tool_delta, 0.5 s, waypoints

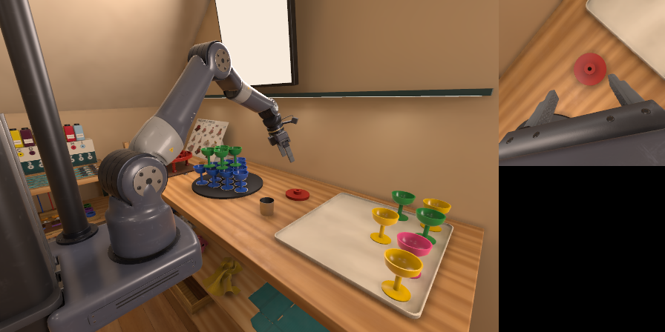R 161 259 945, 40 91 8, 20 -1 -98, 87. Base. Camera 445, -1 30 95, 100 2 0

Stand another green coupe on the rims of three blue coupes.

R632603598496525505500 B500500500
